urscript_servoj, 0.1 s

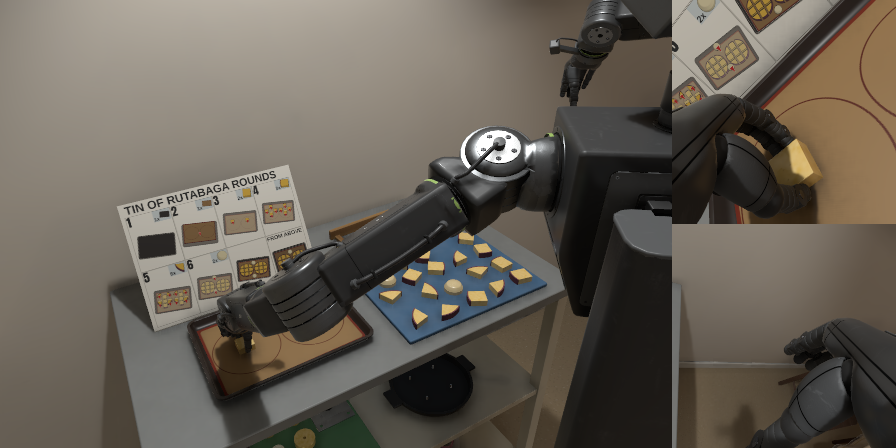R joints 123 13 -110 88 86 -69 77, 568 21 429, 0 0 -100, 100 0 0, 81, tips 13 -10 103, 18 89 104, 3 90 105, -11 90 102, -24 88 86. L joints 118 134 -143 77 83 -19 -10, 140 681 20, 0 0 -100, -77 -64 0, 30, tips 12 -19 104, 20 -61 105, 6 -61 105, -8 -36 47, -18 -35 43. Torso joints 862. Base. Camera -582 280 781, 83 21 -51, 21 -98 -6
servoj([2.1388, 0.2195, -1.9224, 1.5317, 1.5053, -1.2010, 1.3381]) # right
rq_move(0) # right
set_thumb([0.013, -0.010, 0.103]) # right
set_index([0.018, 0.089, 0.104]) # right
set_middle([0.003, 0.090, 0.105]) # right
set_ring([-0.011, 0.090, 0.102]) # right
set_little([-0.024, 0.088, 0.086]) # right
servoj([2.0560, 2.3359, -2.4969, 1.3440, 1.4429, -0.3258, -0.1719]) # left
rq_move(161) # left
set_thumb([0.012, -0.019, 0.104]) # left
set_index([0.020, -0.061, 0.105]) # left
set_middle([0.006, -0.061, 0.105]) # left
set_ring([-0.008, -0.036, 0.047]) # left
set_little([-0.018, -0.035, 0.043]) # left
set_torso([0.862])
set_base([0.000, 0.000, 0.0000])

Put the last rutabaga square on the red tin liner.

servoj([2.0537, 2.3357, -2.4953, 1.3461, 1.4409, -0.3260, -0.1688]) # left
rq_move(208) # left
set_thumb([0.014, -0.027, 0.103]) # left
set_index([0.020, -0.056, 0.104]) # left
set_middle([0.006, -0.057, 0.104]) # left
set_ring([-0.008, -0.035, 0.047]) # left
set_base([0.000, 0.000, -0.0001])
